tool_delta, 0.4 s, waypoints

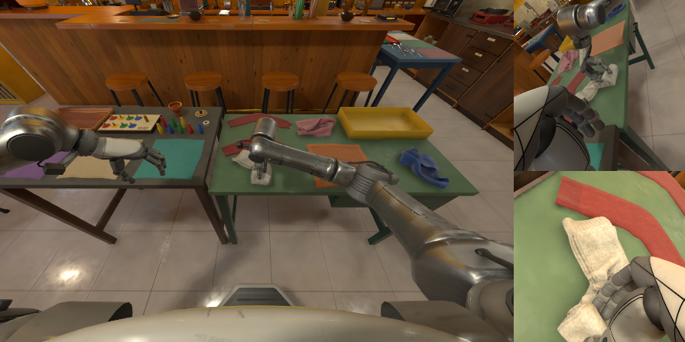R 10 575 468, 0 92 -40, -1 40 92, 31, tips 15 28 134, 24 77 135, 6 74 135, -11 74 131. L -341 416 329, 0 100 0, -87 0 -50, 69, tips 12 -8 134, 25 -94 135, 7 -93 135, -11 -94 131. Base. Head 0 50. Camera 1415, 0 77 64, 100 0 0

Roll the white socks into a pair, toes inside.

R500506499479499500509t499497500i501505501m500503500r500504500 L500500500500500500501t500500500i500500500m500500500r500500500 B500500500
